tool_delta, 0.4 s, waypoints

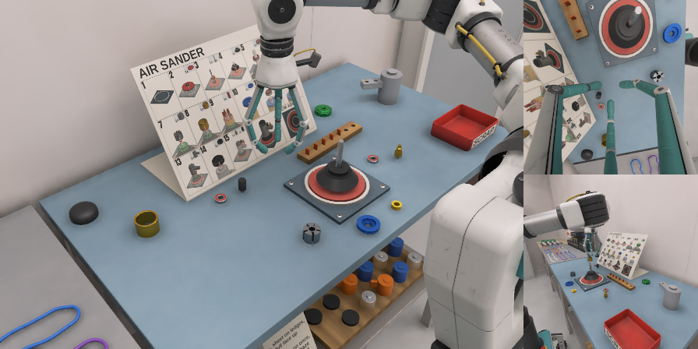R 26 570 821, 1 100 0, -8 0 -100, 40, tips 0 -26 199, 23 13 200, -23 13 200. Base. Camera 705, -1 62 79, 100 1 0

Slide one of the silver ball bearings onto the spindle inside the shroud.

R379527588500499500501t500500500i500500500m500500500 B500500500
